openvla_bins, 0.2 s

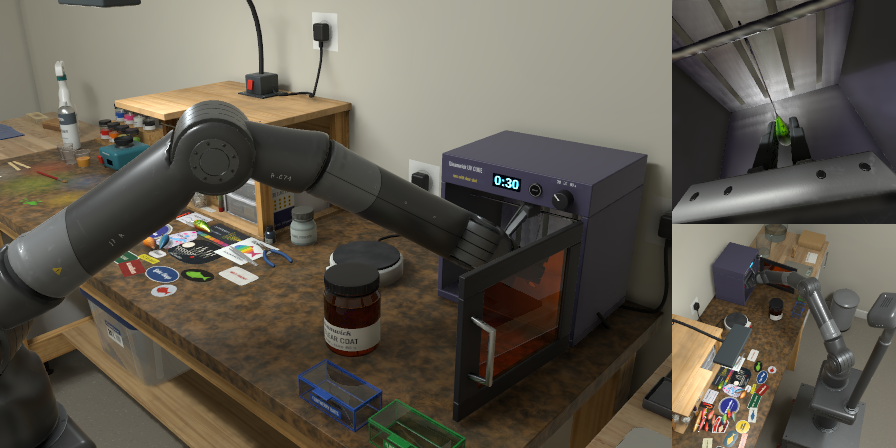R 341 78 1133, 62 23 75, 70 26 -66, 17. Camera 1462, -2 -92 -38

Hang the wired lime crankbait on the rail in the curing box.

132 118 129 136 131 119 21
